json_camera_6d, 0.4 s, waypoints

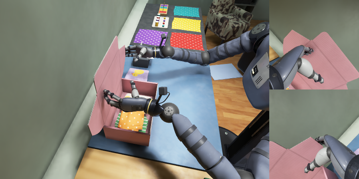R -30 -187 919, -78 49 -39, -63 -57 53, 96, tips 15 -12 123, 21 107 124, 4 106 125, -12 106 122, -28 103 103. L -62 -8 684, -49 -61 62, 87 -36 33, 96, tips 15 12 123, 21 -106 124, 4 -106 125, -12 -107 122, -28 -103 103. Base. Camera 1588, -1 -68 -73
{"right": {"position": [-0.030, -0.187, 0.919], "rotation": [-0.037, -0.661, -0.750, -0.629, -0.568, 0.531], "gripper": 0.096, "thumb": [0.015, -0.012, 0.123], "index": [0.021, 0.107, 0.124], "middle": [0.004, 0.106, 0.125], "ring": [-0.012, 0.106, 0.122], "little": [-0.028, 0.103, 0.103]}, "left": {"position": [-0.062, -0.008, 0.684], "rotation": [-0.023, -0.702, -0.712, 0.872, -0.362, 0.329], "gripper": 0.096, "thumb": [0.015, 0.012, 0.123], "index": [0.021, -0.106, 0.124], "middle": [0.004, -0.106, 0.125], "ring": [-0.012, -0.107, 0.122], "little": [-0.028, -0.103, 0.103]}, "base": [0.000, 0.000, 0.000]}

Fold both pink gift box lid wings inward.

{"right": {"position": [-0.010, -0.179, 0.910], "rotation": [-0.037, -0.661, -0.749, -0.630, -0.567, 0.531], "gripper": 0.096, "thumb": [0.015, -0.012, 0.123], "index": [0.021, 0.105, 0.125], "middle": [0.004, 0.106, 0.125], "ring": [-0.012, 0.106, 0.122], "little": [-0.028, 0.105, 0.102]}, "left": {"position": [-0.062, -0.008, 0.684], "rotation": [-0.024, -0.702, -0.712, 0.872, -0.363, 0.329], "gripper": 0.096, "thumb": [0.015, 0.012, 0.123], "index": [0.021, -0.106, 0.124], "middle": [0.004, -0.106, 0.125], "ring": [-0.012, -0.107, 0.122], "little": [-0.028, -0.105, 0.102]}, "base": [0.000, 0.000, 0.000]}
